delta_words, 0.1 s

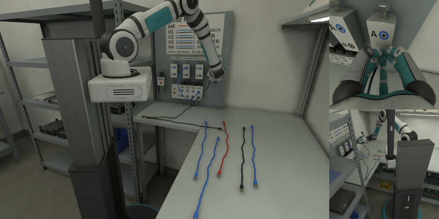R 346 259 1268, 20 30 93, 56 75 -36, 16, tips 0 -14 147, 12 -4 146, 7 11 147, -15 15 152, -3 -1 141. Base. Camera 530, -1 37 93, 100 2 0

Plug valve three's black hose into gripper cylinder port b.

R left 1 away 4 tipaway 0 close 14t500501500i500500500m500500500r503497498l488496507 B500500500
